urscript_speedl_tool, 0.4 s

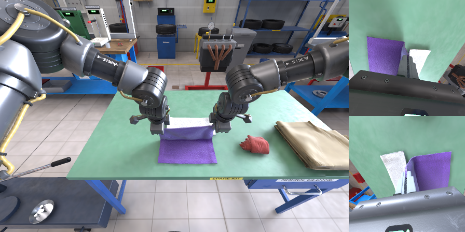R 186 443 422, 1 92 39, -1 39 -92, 3. L -62 443 412, 1 92 39, 2 -39 92, 3. Base. Head 0 42. Camera 1381, 0 67 74, 100 0 0

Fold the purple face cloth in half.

speedl(in_tool([0.000, 0.092, 0.018, 0.29, -0.01, 0.00]), a=5) # right
rq_move(255) # right
speedl(in_tool([0.001, -0.092, 0.016, -0.29, 0.00, 0.00]), a=5) # left
rq_move(244) # left
set_base([0.000, 0.000, 0.000])
set_head([0.00, 0.00])
